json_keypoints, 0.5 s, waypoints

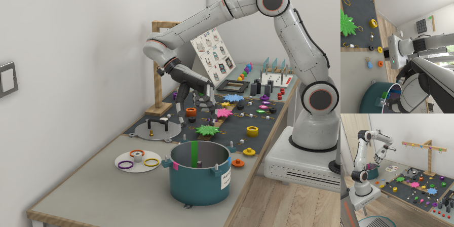R 413 204 187, -27 51 -82, -86 -52 -4, 46, tips 21 20 177, 21 113 178, 9 62 105, -14 57 94, -31 55 84. Base. Camera -167 1509 790, 43 -82 -37, -89 -46 -3
{"arm": {"points": [444.8, 142.3, 284.7, 441.1, 220.9, 188.1, 384.3, 186.6, 185.3], "thumb": [20.9, 19.6, 176.6], "index": [21.4, 113.1, 178.1], "middle": [9.1, 61.6, 105.3], "ring": [-14.2, 57.2, 93.7], "little": [-30.5, 55.3, 84.2]}, "base": [0.0, 0.0, 0.000]}

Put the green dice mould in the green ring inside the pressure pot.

{"arm": {"points": [463.0, 115.2, 279.4, 446.5, 186.5, 178.6, 393.5, 146.0, 180.7], "thumb": [21.0, 19.9, 176.6], "index": [20.9, 112.6, 178.1], "middle": [9.1, 61.6, 105.4], "ring": [-14.4, 57.9, 93.0], "little": [-30.2, 55.5, 84.1]}, "base": [0.1, 0.6, 0.000]}
